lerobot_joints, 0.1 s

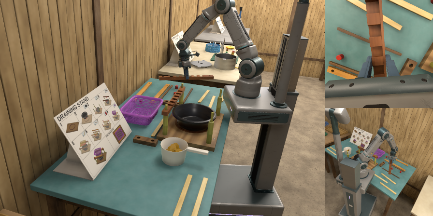R joints 42 30 9 114 -16 45 -33, 400 -268 158, -17 -3 -99, -19 98 0, 30. Torso joints 532. Base. Camera 552 1534 771, 0 -90 -43, -100 -2 4
{"j1.pos": 42.1, "j2.pos": 29.6, "j3.pos": 9.1, "j4.pos": 113.8, "j5.pos": -16.1, "j6.pos": 45.3, "j7.pos": -32.5, "grip.pos": 27, "t1.pos": 532.5, "forward.pos": 0.0, "left.pos": 0.0, "turn_left.pos": 0.0}

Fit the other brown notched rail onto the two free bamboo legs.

{"j1.pos": 37.7, "j2.pos": 23.0, "j3.pos": 12.1, "j4.pos": 119.5, "j5.pos": -16.0, "j6.pos": 46.4, "j7.pos": -32.2, "grip.pos": 17, "t1.pos": 532.5, "forward.pos": 0.0, "left.pos": 0.0, "turn_left.pos": 0.0}
